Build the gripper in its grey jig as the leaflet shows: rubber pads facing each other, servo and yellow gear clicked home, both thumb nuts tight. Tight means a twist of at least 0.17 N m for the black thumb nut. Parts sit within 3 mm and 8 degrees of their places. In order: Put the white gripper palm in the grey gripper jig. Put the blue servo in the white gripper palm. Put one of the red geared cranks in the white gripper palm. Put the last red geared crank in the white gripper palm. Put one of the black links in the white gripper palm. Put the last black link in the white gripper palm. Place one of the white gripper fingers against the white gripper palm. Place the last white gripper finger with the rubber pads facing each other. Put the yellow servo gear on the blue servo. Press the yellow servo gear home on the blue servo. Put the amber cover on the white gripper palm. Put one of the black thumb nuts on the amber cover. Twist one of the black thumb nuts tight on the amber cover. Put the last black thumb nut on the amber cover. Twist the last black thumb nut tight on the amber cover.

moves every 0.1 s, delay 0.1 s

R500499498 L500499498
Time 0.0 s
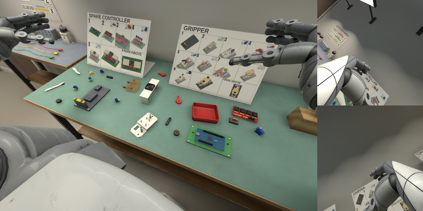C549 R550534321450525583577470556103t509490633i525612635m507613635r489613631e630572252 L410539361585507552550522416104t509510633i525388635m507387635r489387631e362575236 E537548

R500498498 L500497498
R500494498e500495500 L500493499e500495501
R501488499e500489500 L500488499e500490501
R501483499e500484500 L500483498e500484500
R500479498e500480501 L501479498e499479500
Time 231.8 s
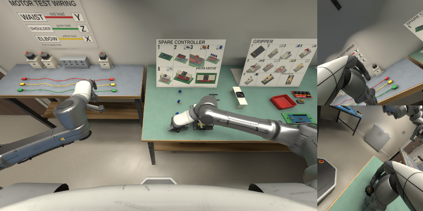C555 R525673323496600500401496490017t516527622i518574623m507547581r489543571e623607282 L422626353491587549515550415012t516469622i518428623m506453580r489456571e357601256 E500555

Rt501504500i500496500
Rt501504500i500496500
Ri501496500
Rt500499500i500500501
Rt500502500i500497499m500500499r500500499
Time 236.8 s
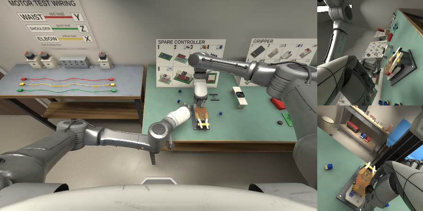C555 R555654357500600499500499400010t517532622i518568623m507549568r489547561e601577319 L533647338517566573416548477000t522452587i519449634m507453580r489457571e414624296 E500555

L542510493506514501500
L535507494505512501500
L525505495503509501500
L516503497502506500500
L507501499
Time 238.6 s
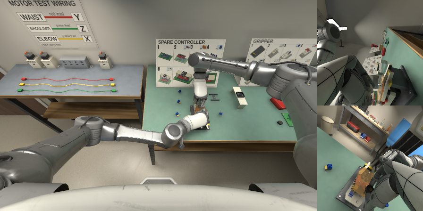C555 R554654357500600499500499400010t517532622i518568623m507549568r489547561e601576319 L553651335532559574412547501000t522452587i519449634m507453580r489457571e428624301 E500555

R500502500498500501500 L501509503e503501499
R500502499 L501509503e504501499
R500502498 L501508503e503502499
R499503498 L501507502e503502498
R499502499 L500505500
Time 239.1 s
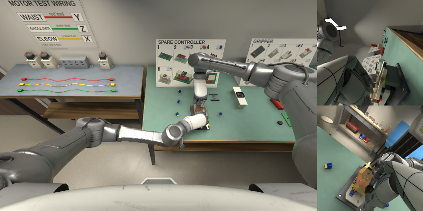C555 R554656357498600497500497400010t517532622i518568623m507549568r489547561e600578319 L554656337532559574412547501000t522452587i519449634m507453580r489457571e429625300 E500555

R499501500 L499504498
L498505498
R498500499 L498505498499500500500
R499501498 L499505499
R500501498 Li501503499
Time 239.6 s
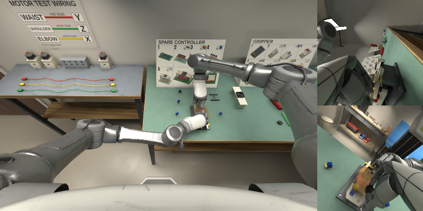C555 R554657357499600497500497400010t517533622i518569623m507549568r489547561e600578320 L554657337532559574412547501000t522452587i518446635m507453580r489457571e430626299 E500555

R501501499
R501501500 Li501504499
R501502500
R499502500 Li501504499
Li501505498
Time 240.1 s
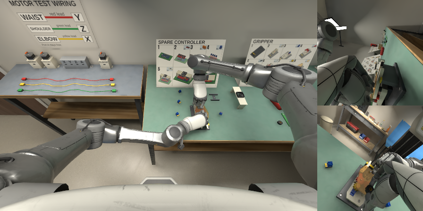C555 R555658357498600497500497400010t517533622i518569623m507549568r489547561e600579319 L554657337532559574412547500000t522452587i518446635m507453580r489457571e430626299 E500555

Li501506498
hold
Li501504499
Li501505498
Li501506498
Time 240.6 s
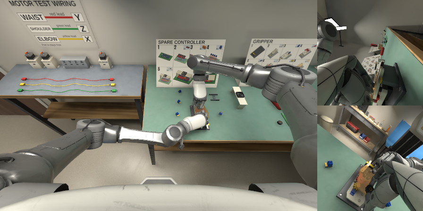C555 R554658357499600497500497400010t517533622i518569623m507549568r489547561e600579320 L554657337532559574412547501000t522452587i518446635m507453580r489457571e430626299 E500555

R500499499499507500500t500507499i501493498
R500498499499519499500t500507498
R500498500499534499500t500507498 Li501508497
R500498500499547499500t500508498i501493497e527501483
R501498500500555500500t500507498 Li502509497
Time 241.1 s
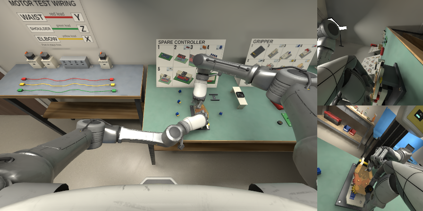C555 R554658357499600496465496406010t517533622i518569624m507549568r489547561e603580317 L554657337532559574412548501000t522452587i518446635m507453580r489457571e430626299 E500555

R501499499500558501500t500507498e544499468
R501499499501558501500t500507498
R501498500501556501500t500508498 Li502509497
R501498499501553501500t500508498
R501499499501548501500t500508498e530491468 Li501509496
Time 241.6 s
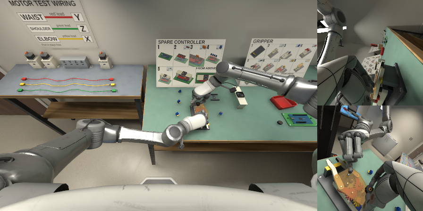C555 R555658358498600499401498490010t517533622i518568623m507549568r489547561e627578298 L554657337532559574412548501000t522452587i519447635m507453580r489457571e430626299 E500555

R501500499501544501500t500507498
R500499499502542501500t500507498e518505472 Li501510496
R499499498502541501500t500507498e513529465 Li502510496
R498499497502543501500t500507498
R499500497502546501500t500507498 Li502511496
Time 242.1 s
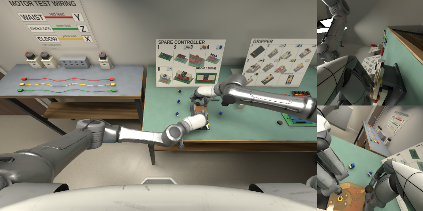C555 R555658358498600501417498556010t517533622i518569623m507549568r489547561e635580286 L554657337532559574412548501000t522452587i518447635m507453580r489457571e430626299 E500555

R499499498502549500500t500507498
R499499499502552499500t500507497 Li502511496
R499500499502556499500t500507497
R499500499501558499500t500507498
R498499499501558498500t500508498
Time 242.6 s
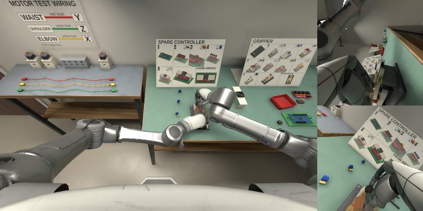C555 R555658358498600503506497600010t517532622i518568623m507549568r489547561e620617271 L554657337532559574412547501000t522452587i518448635m507453580r489457571e430626300 E500555

R498499499501552497500t500508498
R498499499500542498500t500508498i501494498e449526516
R498499499500528498500t500508498
R499499499500514498500t500508498
Rt500508498
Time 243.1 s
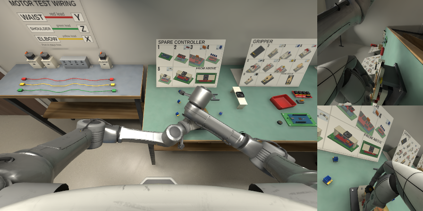C555 R555658357502600504564496577010t517532622i518568623m507549568r489547561e599631275 L554657337532559574412548501000t522452587i519448635m507453580r489457571e430626299 E500555

Rt500508498
Rt500508498
Rt500508497 Li502510496
Rt500508497
Rt500508498
R500499501t500508498
Rt500508498 Li502511495
Rt500508498
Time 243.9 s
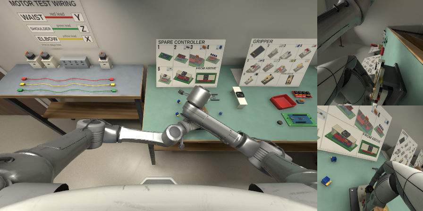C555 R555658357503600503564496577010t517532622i518568623m507549568r489547561e599631276 L554657337532559574412548501000t522452587i519448635m507453580r489457571e430626299 E500555

Rt500508498
Rt500506498i501495498 Li502510496
Rt500502499i500498499 Li502512495
R500498500500498500500t500500499i500501500 Li502510496
R500497500500487500500t500499500
R500498500500474500500i500501500
R501499500500459500500t500499500i500501500e549472489
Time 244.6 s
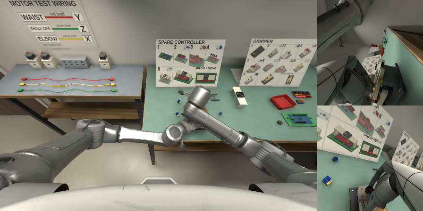C555 R555657358503600504554495584012t516530622i518569624m507549568r489547561e605628274 L555657337532559574412548501000t522452587i518447635m507453580r489457571e430626299 E500555

R501499500500448500500t500498500i500503500
R501499499500443501500t500497500
R501499499499442502500
R501499500499444502500t500499500i499502500m500499504r500498503e544436512 Li502511496
R500498501500448502500t500501500m500498508r500499505
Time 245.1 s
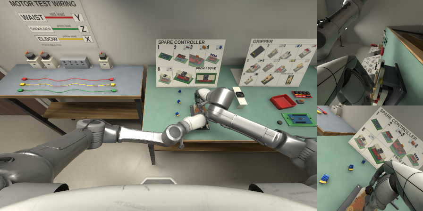C555 R555658358501600503473497596016t516528622i518572624m507549568r489547561e626609272 L554657337532559574412548501000t522452587i518447635m507453580r489457571e430626300 E500555

R500498501500452502500t500501500m500498508r500499506 Li502512495
R501498500499455502500m500500507r500499506 Li502512495
R502498501499458502500m500500505r500499505
R501497501499459501500r500498504e488468535
R499497501499457501500
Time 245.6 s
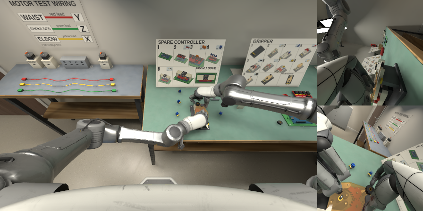C555 R555658358497600502407497536016t516528622i517574624m507547579r489545569e634576290 L554657337532559574412548501000t522452587i518448635m507453580r489457571e430626299 E500555

R497497499498454501500
R497497499498449501500
R497497499499445500500
R497498499499442500500e453506543
R498499499498441499500
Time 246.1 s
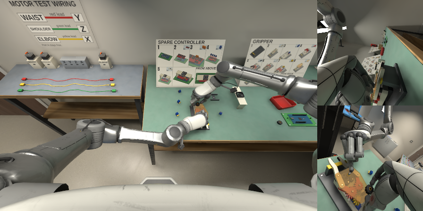C555 R555658358496600499414496450016t516528622i517574624m507547580r489543571e617579307 L554657337532559574412548501000t522452587i518448635m507453580r489457571e430626299 E500555

R498499499498440499500
R498499499499441498500e453499530
R499498499499449498500
R499498499499460498500e471492518
R499499499500476498500
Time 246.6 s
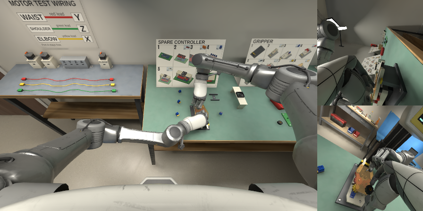C555 R555657357498600496488496401016t516528622i517574624m507547580r489543571e601579319 L555657337532559574412548501000t522452587i518448635m507453580r489457571e430626299 E500555

R500499499500490499500
hold
hold
hold
Li502512495
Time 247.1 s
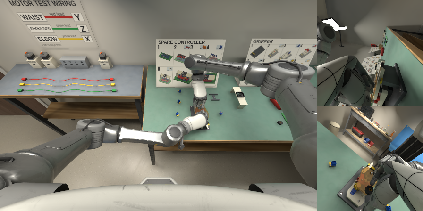C555 R555657357500600495509495401016t516528622i517574624m507547580r489543571e597577321 L554657337532559574412548501000t522452587i518448635m507453580r489457571e430626299 E500555

Rt500503500i500497500
R499500499t501505500i501495500
R499500499500501500500i501495500
R500500499500503500500t501505500i501495500
R500500500500508500500t500501500i500499500
R500500500500519500500t500504499i500496498m500500499r500500499 Li502513495
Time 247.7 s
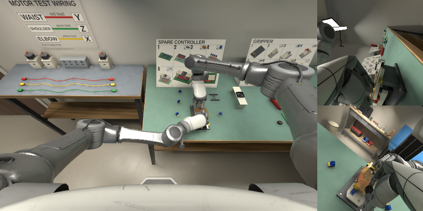C555 R555657357500600495506495400010t517532622i518570624m507547580r489543571e597577321 L554657337532559574412548501000t522452587i518448635m507453580r489457571e430626299 E500555

R500500500500532499500t501506498i501493497m500500497r500500497e514501492
R500500500501546500500t500507498i501492497m500500496
R501500500501555500500t500508498i501492497r500500497e537500477 Li502511495
R501499500500558501500t500507498m500500497r500500497
R501499500500559501500t500507498m500500497r500500497
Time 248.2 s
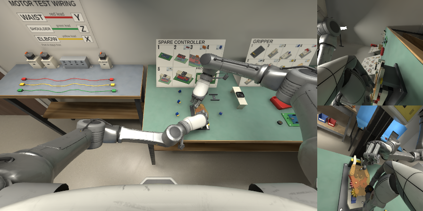C555 R554658357499600497438497422008t517533622i518569623m507547576r489543567e608578315 L554657337532559574412548501000t522452587i519449634m507453580r489457571e430626299 E500555

R501499500501558501500t500507498m500500497r500500497e544494464 Li502513495
R501499500501555501500t500507498m500500497r500501497 Li502511496
R501500500501551501500 Li502512495
R501500500502547501500t500507498m500500497r500501497
R501500500502543501500
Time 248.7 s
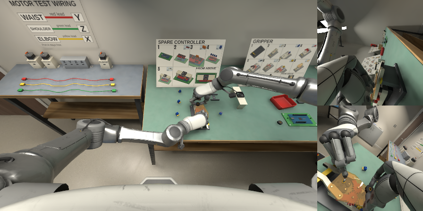C555 R555658358498600499400498508008t517533622i518569623m507547571r489544563e629574298 L554657337532559574412548501000t522452587i519449634m507453580r489457571e430626299 E500555

R499500498502539501500e516521468 Li502512495
R498500498501540501500t500507498m500501498r500502499e510551458
R499500499502543501500
R499500499502548500500 Li502511495
R499500499502551500500
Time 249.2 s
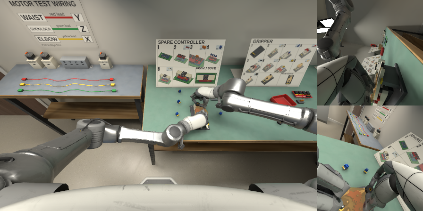C555 R555658358498600501433498574009t517533622i518569623m507548568r489546561e635587281 L554657337532559574412547501000t522453587i519450634m507453580r489457571e430626299 E500555

R499500499502555499500
R499500499502558499500
R499500500502560498500
R499500500501557498500
R498499499500547498500e445533516
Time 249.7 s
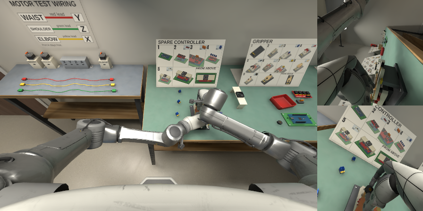C555 R555658358500600504527496596009t517532622i518568623m507548568r489547560e617620272 L554657338532559574412547501000t522453587i519451634m507453580r489457571e430626300 E500555

R498499499500535498500 Li502510496
R499499500500520498500
hold
Li501508497
Li500508497
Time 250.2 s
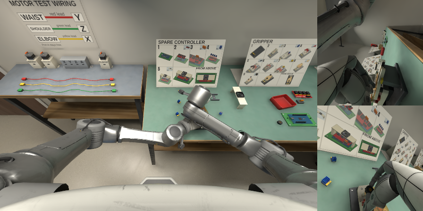C555 R555658357502600503564496576009t517532622i518568623m507548568r489547560e600630276 L555657338532558574412548501000t522453587i520450634m507453580r489457571e430626300 E500555

hold
Rt500506499i500496499m500501500 Li501507497
Rt500501500i500499500m500501500 Li501507497
R500498500500495500500t500499500i500501500m500499500
R500498500500483500500m500499500 Li501508497
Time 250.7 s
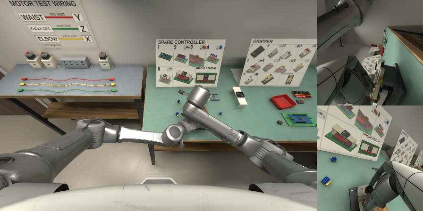C555 R555658357503600503562496578011t516531622i518569624m507548568r489547560e600629276 L554657337532559574412548501000t522453587i519450634m507453580r489457571e430626299 E500555

R500499500500470500500t500499499i500501499
R501499500500457500500e550470489
R501499500500448501500t500498500i500503500 Li501506498
R501499500500444501500e556449493
R500499499500444502500t500498500i500502500
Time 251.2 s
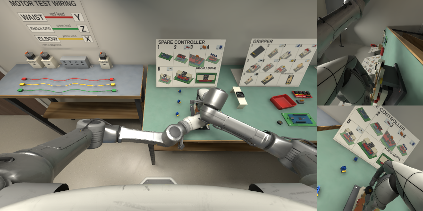C555 R555658358502600504500496600014t516529622i518571623m507548568r489547560e618618273 L554657337532559574412547501000t522452587i519449634m507453580r489457571e430626300 E500555

R500498500500448502500t500499500
R500498500499451502500m500499505r500498504
R500499500499453502500t500501500i499501500m500499507r500497507 Li501506498
R501498501499455502500m500499508r500497507
R501498502499458502500m500500507r500499506 Li501505498
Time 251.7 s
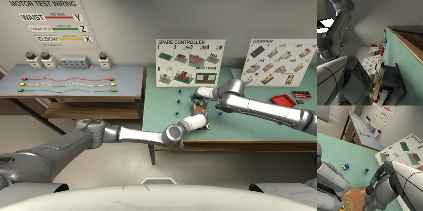C555 R555658358499600502421497561015t516528622i518572623m507546574r489544566e635589280 L554657337532559574412547501000t522452587i519449634m507453580r489457571e430626299 E500555

R501497502499459502500m500501505r500500504
R499497500499458501500
R497496499499455501500
R497497499498451501500r500500501 Li501508497
R497498500498447500500m500500501
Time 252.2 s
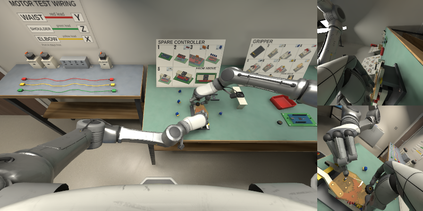C555 R555658358496600501401496488015t516529622i518573623m507547579r489544571e629575297 L554657337532559574412547501000t523452587i518448635m507453580r489457571e430626299 E500555

R497499500499445500500
R497499499499443500500e451503541
R497499498499442499500
R498498499499446498500
R498498499499455498500
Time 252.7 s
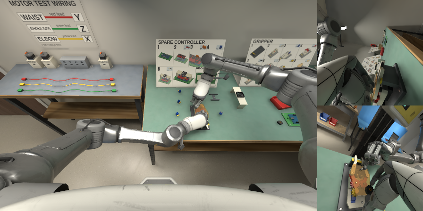C555 R555658357497600497465496407015t516529622i518573623m507547580r489544571e605578317 L554657337532559574412548501000t523452587i518448635m507453580r489457571e430626299 E500555

R499498499499467498500
R500500499500483498500
R500500499500494499500 Li501509497
hold
hold
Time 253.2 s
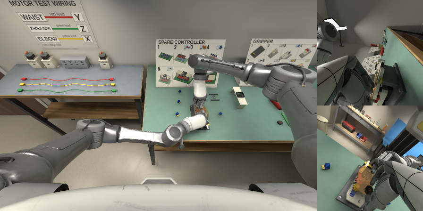C555 R555657357499600496495496400015t516529622i518573623m507547580r489544571e600579320 L554657337532559574412548501000t523452587i518448635m507453580r489457571e430626299 E500555

hold
Rt500503500i500498500 Li501507497
R500500500500501500500t501504500i501496500
R500500500500502500500t501504500 Li501506498
R499500499500505500500t501504500i501496500
R499499499500515500500t501504500i500501500e506499497
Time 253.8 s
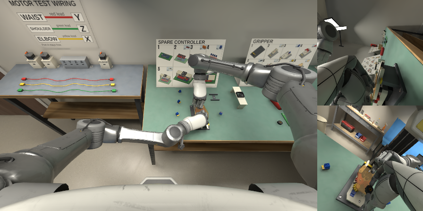C555 R555657357500600495492495400010t517532622i518571623m507547580r489544571e599579320 L554657337532559574412547501000t522452587i519449634m507453580r489457571e430626299 E500555

R500500500500527500500t500502500i500498500m500500499 Li501507497
R501500500500541500500t500505498i500496498m500500497r500500498
R501500499500551500500t501506498i501492497m500500496r500500497e536501476
R502500499500556500500t500507498r500500497
R502499499501557501500t501508498m500500497r500500497 Li502509496
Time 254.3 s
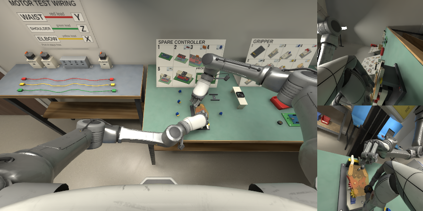C555 R554658358498600497426496433009t517533622i518569623m507547577r489544569e614578310 L554657337532559574412548501000t523452587i518447635m507453580r489457571e430626299 E500555

R502499499501555501500t501508498m500500497r500500497e543495462
R502499498501552501500t501508498m500500497r500500497
R502500498501548501500t501507498m500500497r500500497 Li502510496
R501500498501544501500e525489473
R500500498501542501500t500506498i501493498m500500497r500501497e519498475
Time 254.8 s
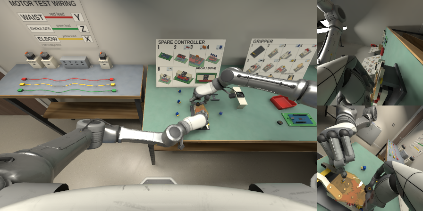C555 R555658358498600499401498510008t517534622i518569623m507547573r489544565e629575296 L554657337532559574412548501000t523452587i519447635m507453580r489457571e430626299 E500555

R499500497501541501500e516521467 Li502511496
R498500497502541501500t500506498m500500497r500501498
R498500497502543501500
R498500497502547500500t500507498m500501498r500501498 Li501509496
R498500498502550500500
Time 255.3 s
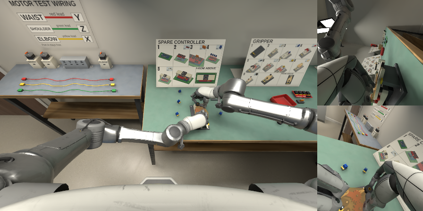C555 R555658358497600501435497576008t517533622i518569623m507547569r489545562e635587280 L554657337532559574412548501000t523452587i519449634m507453580r489457571e429626299 E500555

R498500499502554499500
R498500499502556499500 Li501509497
R498500499501557498500 Li501508497
R497500499501555498500
R497499499501547498500 Li502510496
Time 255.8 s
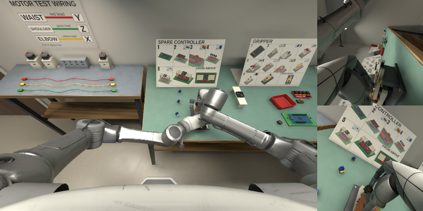C555 R556658358500600504536497593009t517532622i518568623m507548568r489546560e612623274 L554657338532559574412548501000t523452587i518448635m507453580r489457571e430626300 E500555

R497499500500535498500e456521515
R498499500500520498500
R498499500500508498500
Li502511496
hold
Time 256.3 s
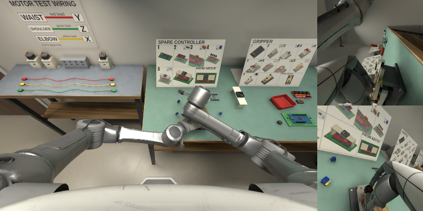C555 R555658357502600504565496576009t517533622i518568623m507548568r489546560e600629277 L554657337532559574412548501000t523452587i518448635m507453580r489457571e430626299 E500555

Rt500507498i500496498r500501500
Rt500503499i500498499
R499498501500497500500t500499500i501500500r500499500
R499498501500486500500i500501500r500499500
R499498501500473500500t500499500
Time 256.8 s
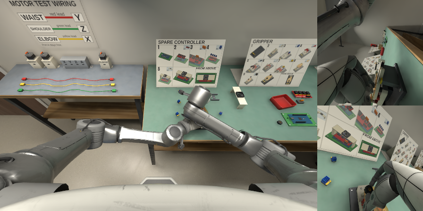C555 R555658357502600504562496579011t516531622i518569623m507548568r489546560e601629277 L554657337532559574412548501000t523452587i519448635m507453580r489457571e430626299 E500555

R500499500500459500500i500501500e547472490
R501499500500449500500t500498500i500502500
R501499500500443500500
R500498500500442501500t500498500e551441500
R500498499499445502500t500499500i499501500m500499503r500499503
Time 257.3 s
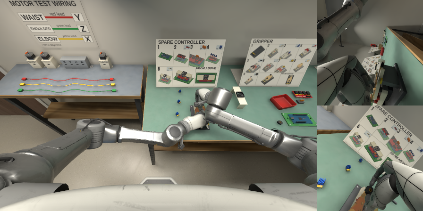C555 R555658358502600504483496599014t516529622i518571623m507548568r489545560e623613273 L554657337532559574412548501000t523452587i519449634m507453580r489457571e430626300 E500555

R500498500499448502500i499501500m500499506r500499506
R500498500499452503500m500500506r500499506
R501497501499456502500i500501500m500500507r500499506
R502497502500458502500m500500506r500499505
R501498502500460501500r500500504e488468534
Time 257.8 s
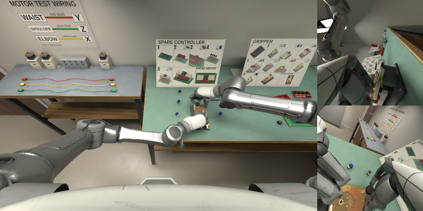C555 R555658358498600502410497543015t516528622i518573623m507547577r489543569e635576288 L554657337532559574412548501000t523452587i519449634m507453580r489457571e430626299 E500555

R499497501499458501500m500500503
R497497499498455501500
R496497499498449501500r500500501
R496498499499445500500
R497498499499443500500e454506542
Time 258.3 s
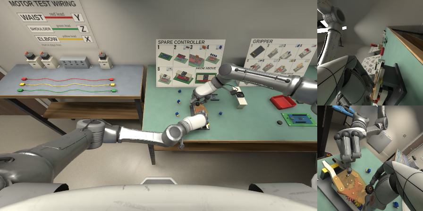C555 R555658358496600500405496470016t516528622i518573623m507547580r489544571e626576300 L554657337532559574412547501000t523452587i519449634m507453580r489457571e430626299 E500555

R497498499499441499500
R497498499499440499500 Li502509496
R498499498499441498500
R499498499499448498500e460498524
R499498499499458498500 Li501510496
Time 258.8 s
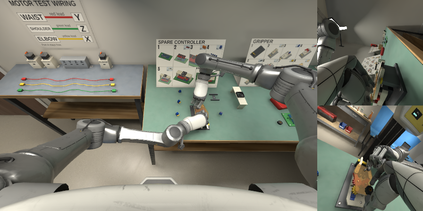C555 R555658357497600496477496403016t516528622i518573623m507547580r489544571e605578317 L554657337532559574412548501000t523452587i519447635m507453580r489457571e430626299 E500555

R499498499499474498500 Li501509497
hold
R500499500500497499500 Li502511496
hold
Li502511496
